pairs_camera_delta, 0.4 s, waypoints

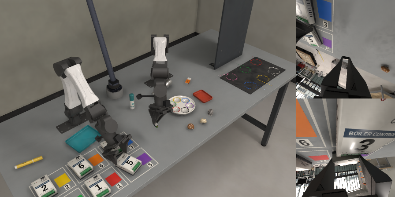R -129 271 1314, 55 81 21, 53 -54 65, 69. L 33 109 1387, 5 98 21, 73 -18 66, 17. Camera 1060, -2 -78 -63

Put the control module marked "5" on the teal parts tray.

R: position x=-3 y=-7 z=-2 rotation rx=+0.6 ry=-0.3 rz=+0.4 grip=-10 | L: position x=-2 y=-5 z=+3 rotation rx=+1.7 ry=-2.6 rz=+1.0 grip=-10
